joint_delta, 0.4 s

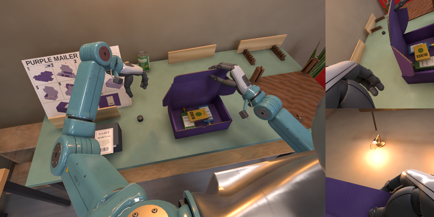R joints 12 19 -25 113 21 -5 19, 519 -54 1059, 67 65 -36, 47 -1 88, 6, tips 17 41 125, 21 70 126, 4 54 126. L joints 58 37 -31 83 73 -89 -25, 543 243 1020, -12 1 -99, -59 80 8, 52, tips 15 -13 125, 21 -80 125, 4 -81 126. Torso joints 350. Base. Camera 71 215 1517, 58 -9 -81, -19 -98 -4

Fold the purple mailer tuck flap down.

R584508407245463829489494t502533482i499474491m501487492 L502498499495499500498501t500500500i500500500m500501500 B500500500
